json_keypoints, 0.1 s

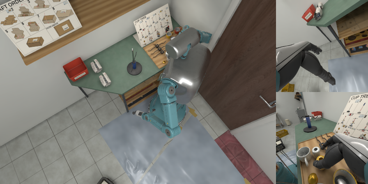R 205 -416 872, -19 68 -71, 97 25 -1, 32, tips 15 14 124, 15 79 126, 6 43 74. L 189 360 800, 0 0 -100, -100 0 0, 96, tips 15 12 123, 21 -106 124, 4 -106 125. Base. Camera -52 740 2586, 19 -31 -93, -89 -46 -3
{"right": {"points": [227.2, -497.4, 957.4, 179.3, -422.5, 872.8, 229.8, -409.2, 872.0], "thumb": [14.9, 14.1, 124.3], "index": [14.7, 79.1, 125.6], "middle": [6.4, 43.5, 73.9]}, "left": {"points": [189.1, 359.6, 920.5, 130.9, 359.7, 800.6, 246.9, 359.8, 800.4], "thumb": [15.2, 12.0, 123.1], "index": [21.2, -105.7, 124.2], "middle": [4.1, -106.2, 125.3]}, "base": [0.0, 0.0, 0.000]}

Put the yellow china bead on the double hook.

{"right": {"points": [227.2, -497.7, 953.2, 179.1, -423.0, 868.4, 229.7, -409.3, 868.0], "thumb": [15.0, 14.3, 124.3], "index": [14.7, 78.8, 125.6], "middle": [6.4, 43.5, 74.0]}, "left": {"points": [189.1, 359.7, 920.4, 130.9, 359.7, 800.5, 246.9, 359.8, 800.3], "index": [21.2, -105.6, 124.3], "middle": [4.1, -106.1, 125.3]}, "base": [-0.2, 0.1, 0.000]}
